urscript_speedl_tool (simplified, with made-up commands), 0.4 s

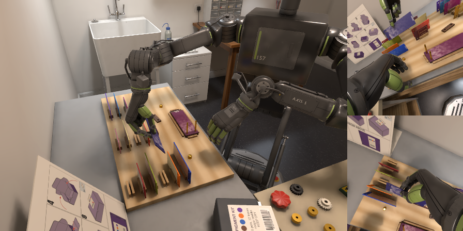R -72 471 555, 54 83 -12, -83 49 -27, 0, tips 15 39 123, 23 53 125, 6 52 125, -10 43 56, -22 42 51. L 162 529 615, -6 99 13, 91 0 41, 35, tips 15 -22 125, 21 -71 125, 4 -72 126, -12 -73 122, -27 -75 109. Base. Camera 618, 0 59 81, 100 0 0

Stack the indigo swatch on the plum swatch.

right: speedl(in_tool([-0.177, -0.144, 0.055, 0.97, -0.06, 0.35]), a=5)
right: rq_move(255)
right: set_thumb([0.000, 0.000, 0.000])
right: set_index([0.000, 0.000, 0.000])
right: set_middle([0.000, 0.000, 0.000])
right: set_ring([0.000, 0.000, 0.000])
right: set_little([0.000, 0.000, 0.000])
left: speedl(in_tool([0.000, 0.000, 0.000, 0.00, 0.00, 0.00]), a=5)
left: rq_move(162)
left: set_thumb([0.000, 0.000, 0.000])
left: set_index([0.000, 0.000, 0.000])
left: set_middle([0.000, 0.000, 0.000])
left: set_ring([0.000, 0.000, 0.000])
left: set_little([0.000, 0.000, 0.000])
set_base([0.000, 0.000, 0.000])
